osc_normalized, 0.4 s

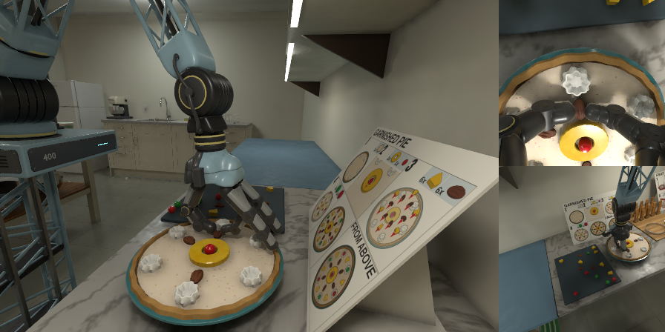R 640 -185 49, 9 -3 -100, 96 -24 10, 10, tips 0 -20 158, 30 116 164, 0 13 160, -30 116 164. Camera 714 -603 305, -4 97 -25, 100 5 3

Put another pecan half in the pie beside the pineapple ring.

[0.001, 0.000, 0.025, 0.000, 0.000, 0.000, 0.83, 0.000, -0.019, 0.003, 0.000, 0.000, 0.000, 0.000, 0.021, 0.008, 0.000, 0.000, 0.000]
